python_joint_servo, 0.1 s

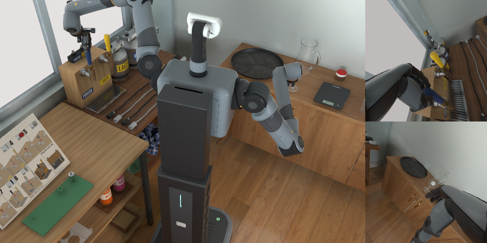R joints -1 37 -1 127 28 -83 22, 511 -325 212, 0 0 -100, 100 0 0, 96, tips 17 -13 122, 29 106 123, 6 107 125, -18 107 121. L joints 133 46 111 93 -99 -66 -92, 305 652 393, 0 0 -100, -94 -35 0, 20, tips 17 -28 123, 25 -64 124, 6 -64 124, -14 -42 57. Torso joints 724. Base. Camera -1064 -321 1395, 69 24 -68, 32 -95 -1
right.servo_j([-0.013, 0.642, -0.020, 2.213, 0.486, -1.452, 0.380])
right.gripper.move(0.096)
right.move_thumb(0.017, -0.013, 0.122)
right.move_index(0.029, 0.106, 0.123)
right.move_middle(0.006, 0.107, 0.125)
right.move_ring(-0.018, 0.107, 0.121)
left.servo_j([2.327, 0.804, 1.941, 1.618, -1.723, -1.154, -1.601])
left.gripper.move(0.020)
left.move_thumb(0.017, -0.028, 0.123)
left.move_index(0.025, -0.064, 0.124)
left.move_middle(0.006, -0.064, 0.124)
left.move_ring(-0.014, -0.042, 0.057)
torso.move(0.724)
base.move(0.000, 0.000, 0.000)

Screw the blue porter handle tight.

right.servo_j([-0.009, 0.642, -0.024, 2.211, 0.484, -1.453, 0.382])
left.servo_j([2.333, 0.966, 1.996, 1.417, -1.855, -1.373, -1.864])
left.gripper.move(0.005)
left.move_thumb(0.018, -0.046, 0.118)
left.move_index(0.024, -0.056, 0.122)
left.move_middle(0.006, -0.054, 0.120)
left.move_ring(-0.013, -0.042, 0.057)
